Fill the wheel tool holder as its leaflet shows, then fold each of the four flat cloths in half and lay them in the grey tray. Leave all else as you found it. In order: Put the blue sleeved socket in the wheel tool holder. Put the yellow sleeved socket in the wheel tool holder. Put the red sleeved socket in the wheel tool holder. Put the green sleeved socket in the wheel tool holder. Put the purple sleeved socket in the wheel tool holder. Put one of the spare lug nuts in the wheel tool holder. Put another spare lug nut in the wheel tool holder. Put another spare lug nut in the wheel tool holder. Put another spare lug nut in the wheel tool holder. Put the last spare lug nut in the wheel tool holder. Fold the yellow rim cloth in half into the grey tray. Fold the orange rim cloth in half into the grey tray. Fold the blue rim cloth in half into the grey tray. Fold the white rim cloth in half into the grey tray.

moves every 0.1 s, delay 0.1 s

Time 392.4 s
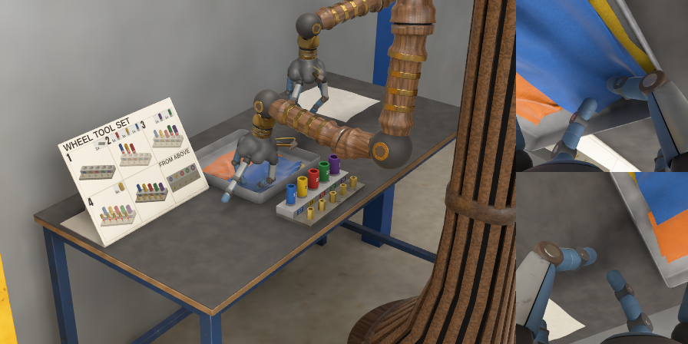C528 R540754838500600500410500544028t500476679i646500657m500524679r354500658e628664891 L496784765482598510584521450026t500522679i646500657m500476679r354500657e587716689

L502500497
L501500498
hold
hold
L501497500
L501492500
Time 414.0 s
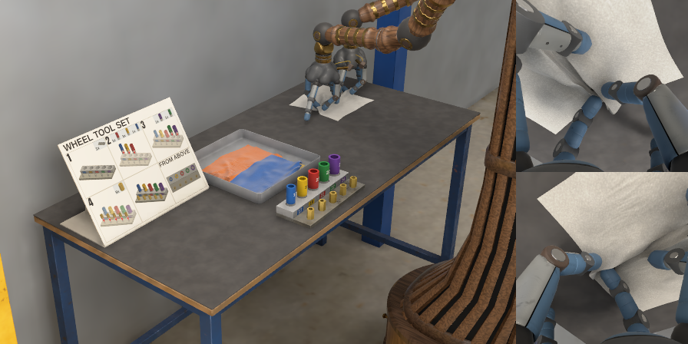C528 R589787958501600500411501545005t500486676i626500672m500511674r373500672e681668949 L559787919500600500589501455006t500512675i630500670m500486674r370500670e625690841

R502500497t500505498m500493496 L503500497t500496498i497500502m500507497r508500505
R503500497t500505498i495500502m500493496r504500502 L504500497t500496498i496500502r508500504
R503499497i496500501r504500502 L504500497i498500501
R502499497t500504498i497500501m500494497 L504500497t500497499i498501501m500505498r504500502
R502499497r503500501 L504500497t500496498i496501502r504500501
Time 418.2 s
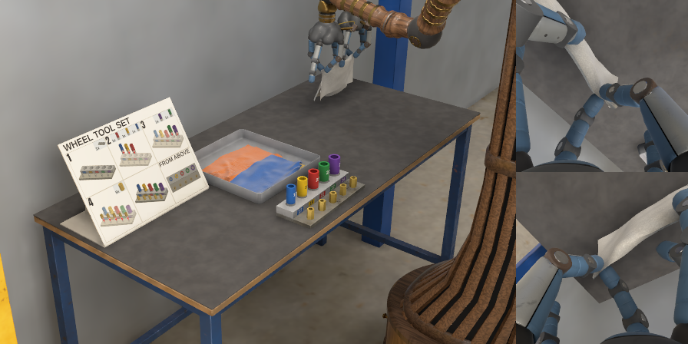C528 R591748957501600500411501545000t500490675i616500677m500508674r385500677e692652961 L561748918500600500589501455000t500509676i616500677m500490674r384500677e634690842

R500498499
L501499499
hold
hold
hold
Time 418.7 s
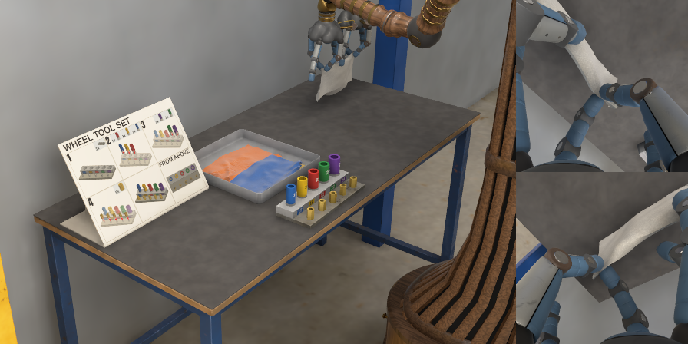C528 R591748957501600500411501545000t500490675i616500677m500508674r385500677e692651961 L561748918500600500589501455000t500509676i616500677m500490674r384500677e634689843

hold
hold
hold
hold
hold
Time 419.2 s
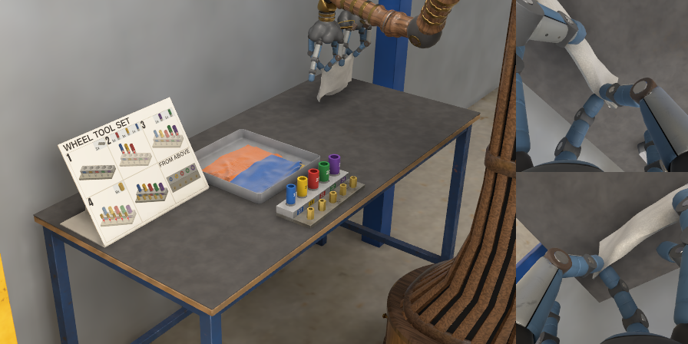C528 R591748957501600500411501545000t500490675i616500677m500508674r385500677e692651961 L561748918500600500589501455000t500509676i616500677m500490674r384500677e634689843

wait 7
B500502500
B499510500
B499523500
B498535500
R497497494 B498545501
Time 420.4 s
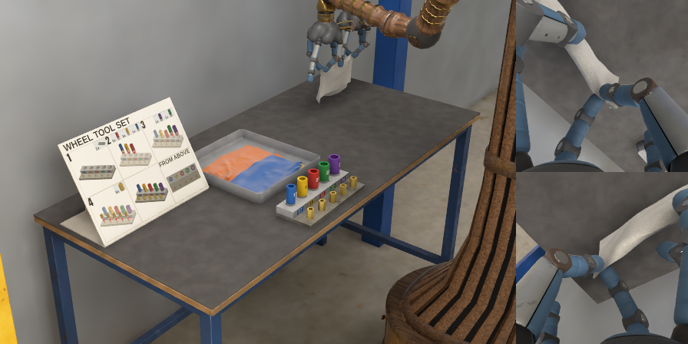C528 R589748954500600499411501545000t500490675i616500677m500508674r385500677e689651958 L559748916499600500589501455000t500509676i616500677m500490674r384500677e631689839

B497554501
B497560501
B497563501
B497562501
B497560500
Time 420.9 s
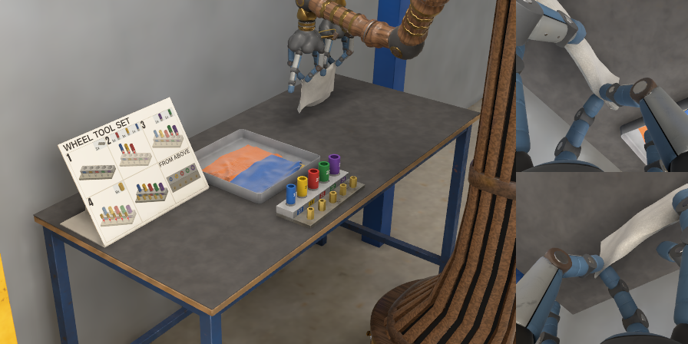C528 R569747928501600500410501544000t500490675i616500677m500508674r385500677e670651933 L540748889500600500589500455000t500509676i616500677m500490674r384500677e613689814

B497556500
B498549501
B498540501
B498530501
B499518500
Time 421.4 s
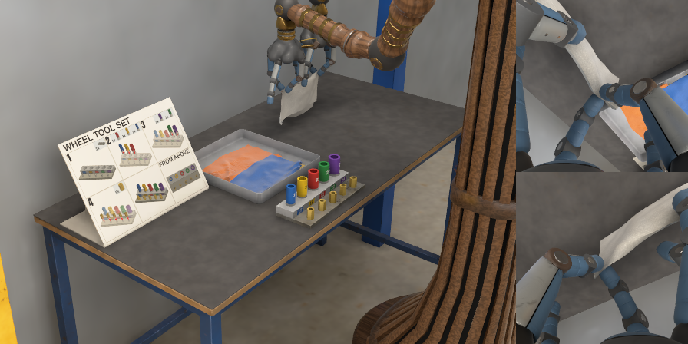C528 R552747904501600500410501544000t500490675i616500677m500508674r385500677e654651910 L523748865500600501589500455000t500509676i616500677m500490674r384500677e596689791

hold
hold
hold
hold
L499499496
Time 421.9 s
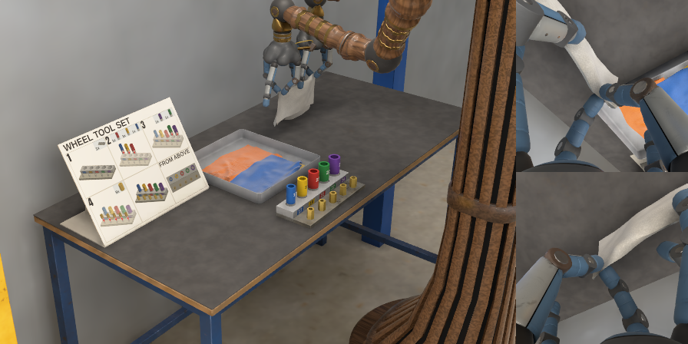C528 R550748902501600500410501544000t500490675i616500677m500508674r385500677e651651906 L521748863500600500589501455000t500509676i616500677m500490674r384500677e594689787

hold
hold
hold
hold
hold
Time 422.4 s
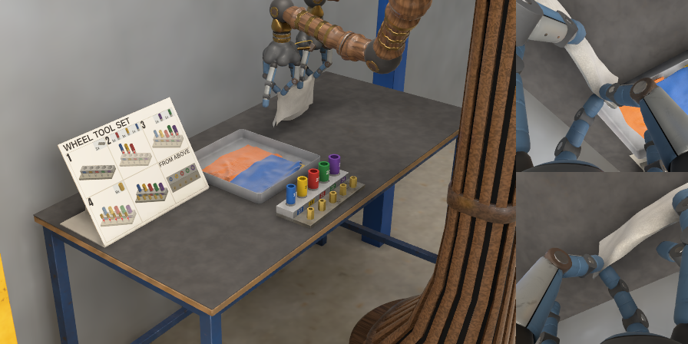C528 R550747901501600500410501544000t500490675i616500677m500508674r385500677e651651906 L520748862500600500589500455000t500509676i616500677m500490674r384500677e594689787

hold
R497495496 L497495496
R494491493 L494491493
R492487491 L492487491
R489484489 L489485489
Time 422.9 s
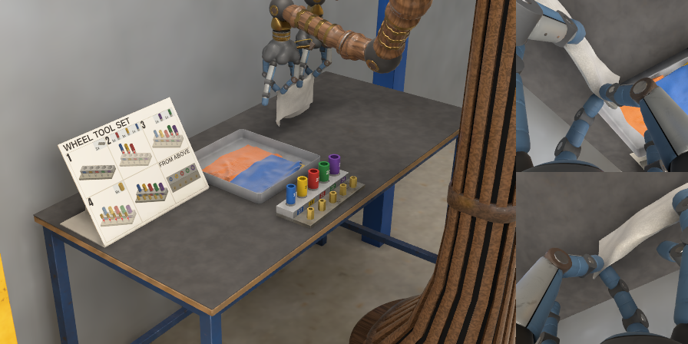C528 R549746900501600500410501544000t500490675i616500677m500508674r385500677e650651906 L519746861500600500589501455000t500509676i616500677m500490674r384500677e593689787

R484485484 L484486485
R479488480 L479489481
R477493478e473497493 L475493478500498500500
R475497477e473497492 L475497477
R475499477e473500490 L475499477500498500500
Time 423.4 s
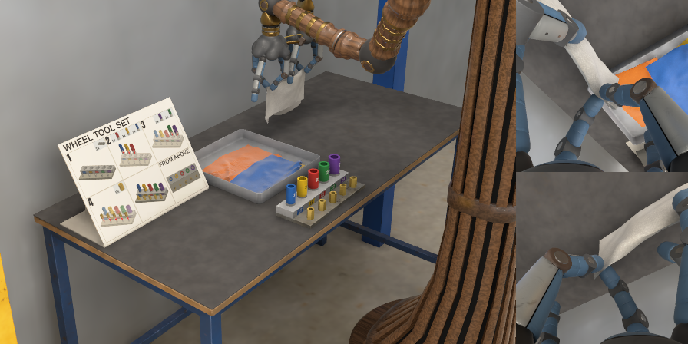C528 R540740892501600500410501544000t500490675i616500677m500508674r385500677e641649904 L510740853500600501590501456000t500509676i616500677m500490674r384500677e589690786

R476499477e472502488 L476499478500497500500
R476499477e472502487 L476499477500497500500
R476499477e472500487 L476499477499498500500
R476499477 L475499477499498500500
R476499477 L475499478500497500500
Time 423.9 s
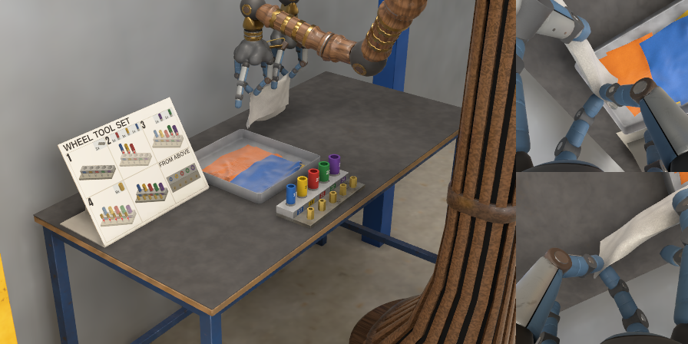C528 R526740880501600500410501544000t500490675i616500677m500508674r385500677e626648899 L496740841500600500592500460000t500509676i616500677m500490674r384500677e582690784

R476499476500500501500 L475500478
R476499477 L475499477500498501500
R476499477e472498482 L475499477500497501500e484495501
R476499477e471497481 L476499478500497500500
R476499477e472498479 L476499478500498500500
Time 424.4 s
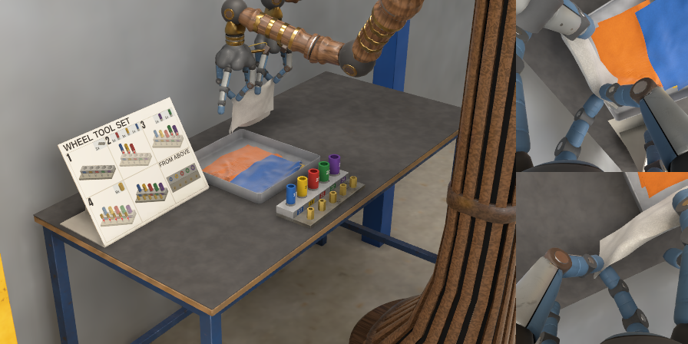C528 R512740868501600499410501545000t500490675i616500677m500508674r385500677e612649890 L481740829500600500593500464000t500509676i616500677m500490674r384500677e574690783

R476500477e472499477 L475500477500498501500
R477500477e473499476 L476500478500498501500
R477501477e474500475 L477501478500497500500
R477503478e474500473 L477503477500497500500
R479505478501500501500e475501472 L478505477500498500500
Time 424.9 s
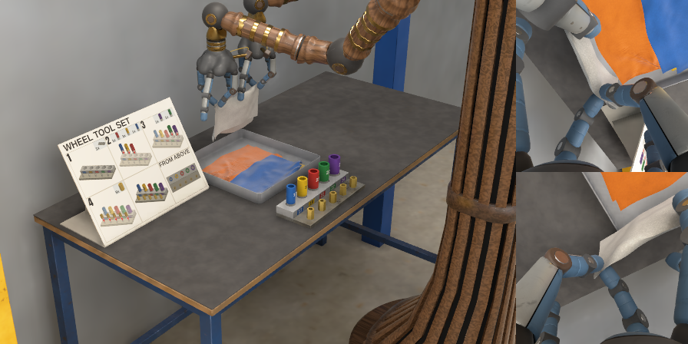C528 R498740856501600499410501545000t500490675i616500677m500508674r385500677e598648878 L468740817500600500595500469000t500509676i616500677m500490674r384500677e565688781

R482505480e478501474 L481505481500498501500
R485504484 L485505484
R489503489 L490503488
R494502492 L493501492
R499501495
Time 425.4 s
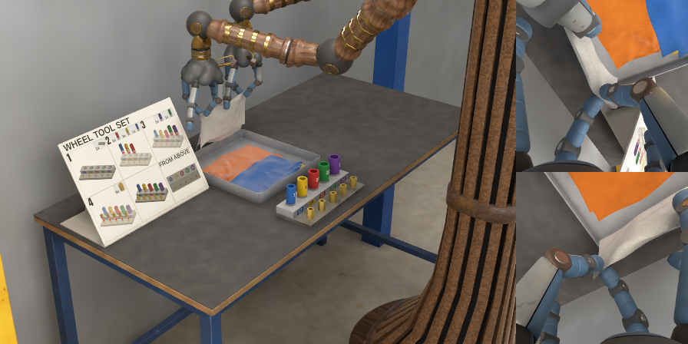C528 R488743846501600500410500545000t500490675i616500677m500508674r385500677e588648866 L458744807500600500596500471000t500509676i616500677m500490674r384500677e558687778

R501499499 L501499499
hold
hold
hold
hold
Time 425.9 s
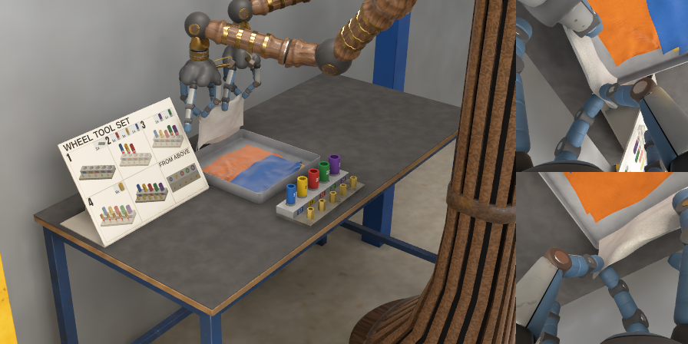C528 R487744845500600500410500545000t500490675i616500677m500508674r385500677e587648865 L457744807500600500596500471000t500509676i616500677m500490674r384500677e557687778

hold
hold
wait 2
R502501499 L501501500
R502503499 L501503500500499500500
R501505499 L502506499500498500500
